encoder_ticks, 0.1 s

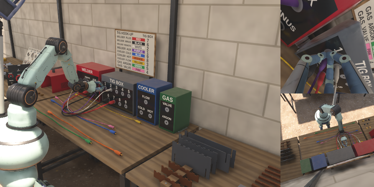R joints -22 39 111 28 -54 46, 647 173 155, 96 -1 -28, 13 -86 49, 0, tips 0 -9 146, 6 -2 144, 3 9 143. Torso joints 276. Base. Camera -529 -1393 782, 68 66 -33, 70 -71 1
1799,2497,3307,2367,1430,2566,0,0,-9,146,6,-2,144,3,9,143,276,0,0,2048

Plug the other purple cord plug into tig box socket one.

1801,2494,3310,2367,1432,2566,24,0,-23,147,20,10,146,-17,17,147,276,0,0,2048
